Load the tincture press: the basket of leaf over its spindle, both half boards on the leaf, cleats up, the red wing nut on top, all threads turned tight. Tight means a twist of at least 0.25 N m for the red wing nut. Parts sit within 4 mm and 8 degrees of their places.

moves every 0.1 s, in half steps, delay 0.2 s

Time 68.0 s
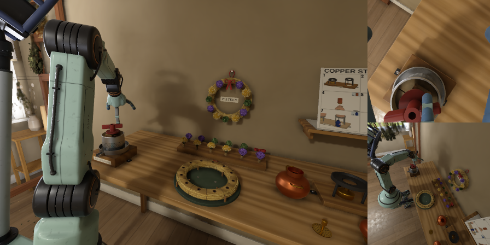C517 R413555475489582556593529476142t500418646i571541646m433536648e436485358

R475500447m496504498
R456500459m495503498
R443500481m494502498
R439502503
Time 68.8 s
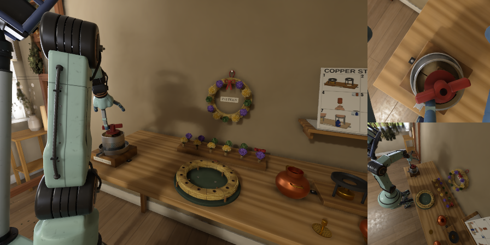C517 R399556465490582556593528476142t500418646i571541646m426546645e439484351

R525500553m504495502
R544500541m506496503
R558500520m507498503
R562502498
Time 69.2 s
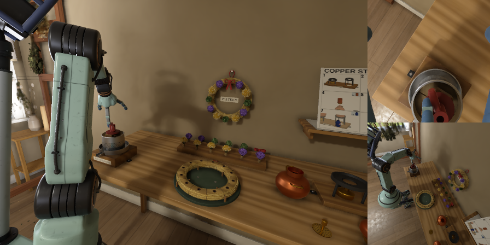C517 R401556477489582556593528475142t500418646i571541646m424540645e435485362

R554502473m505501501
R541500456m503503500
R523500450
R507500454m498504498
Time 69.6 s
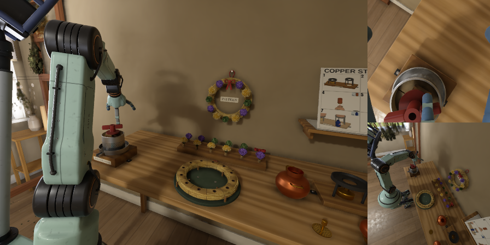C517 R413556475489582556593529476142t500418646i571541646m432537648e436485359

R496502466m496504498
R494500478m495504498
R496500490m493503498
Rm491502497
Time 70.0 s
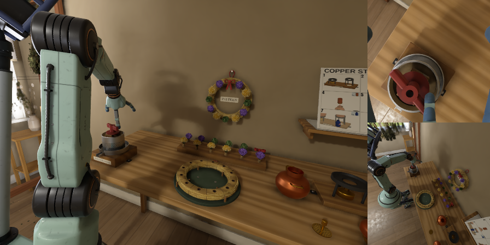C517 R414556467489582557593529476142t500418646i571541646m435540648e438484349

Rm490502496
R499500499m491501496
hold
R496500496
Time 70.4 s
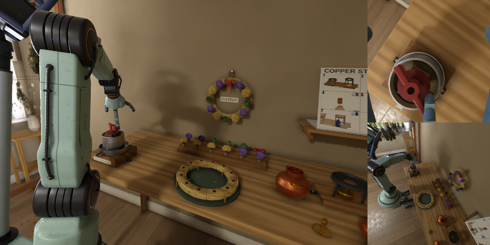C517 R414556466490582556593528476142t500418646i571541646m431542647e438484348

R493500493m493501497
R491500490
R491502490
R491502490m491500497
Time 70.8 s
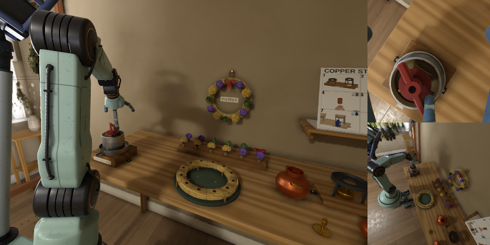C517 R413556465489582557593528476142t500418646i571541646m431542647e438484348

R489500488
R488500489m489499496
R487502488m488498495
R485502489m486498495
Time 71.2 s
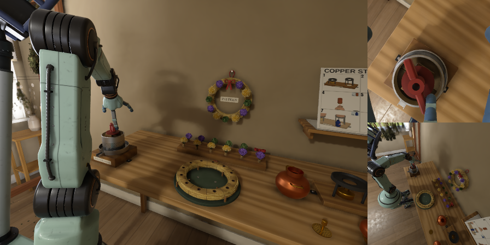C517 R412556464489582557593528477142t500418646i571541646m434544648e439483347

R485500489m483496494
R484500491m480495493
R499500499500502500500m478494493
R504500499498504504500m477493493
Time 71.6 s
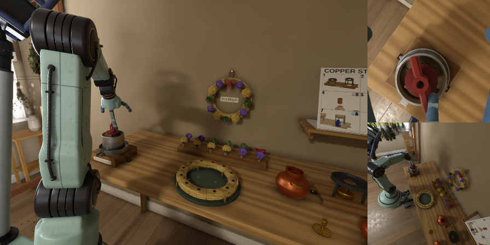C517 R410556463490582557594527478142t500418646i571541646m438546648e439484346

Rm478495492
hold
R495500494499504501500m480495492
Rm479495492
